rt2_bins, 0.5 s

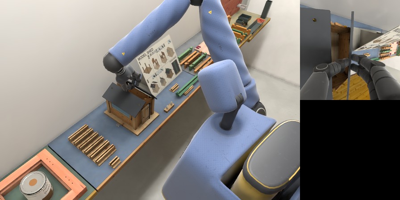R 640 -49 217, 11 -51 -85, 15 -84 52, 0, tips 0 -11 176, 15 10 177, -15 10 177. Base. Camera -148 535 1066, 53 -47 -70, -65 -76 2

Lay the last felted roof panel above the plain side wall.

0 127 134 124 133 129 128 255 128 128 128 128 128 128 128 128 128 128 128 128
